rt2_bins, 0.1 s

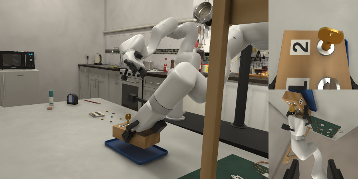R 444 -256 248, 36 83 -43, -90 18 -40, 42. L 657 -29 59, 7 -64 -77, -99 -11 0, 80. Camera 1143 513 325, -65 -74 -15, -75 66 3

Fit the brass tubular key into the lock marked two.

0 124 119 130 128 128 128 134 128 128 127 128 128 128 55
